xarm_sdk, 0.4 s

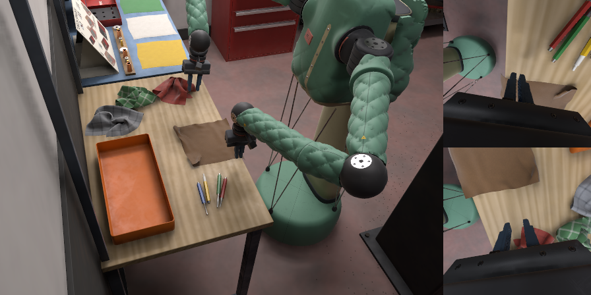R 616 -128 983, 17 18 -97, 98 0 17, 26. L 532 236 912, 0 0 -100, 99 -11 0, 6. Base. Camera 966 1176 2011, -25 -65 -72, -95 31 5
right.set_servo_cartesian([616.5, -128.3, 982.7, 169.8, -9.9, 91.8])
right.set_gripper_position(202)
left.set_servo_cartesian([532.4, 235.6, 912.0, -179.9, -0.1, 83.8])
left.set_gripper_position(46)
base.move(0.0, 0.0, 0.0)

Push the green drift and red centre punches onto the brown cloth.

right.set_servo_cartesian([616.6, -128.3, 982.5, 169.8, -10.0, 91.7])
left.set_servo_cartesian([547.5, 263.3, 930.5, -179.8, 0.1, 80.5])
left.set_gripper_position(62)
base.move(0.0, 0.1, 0.0)
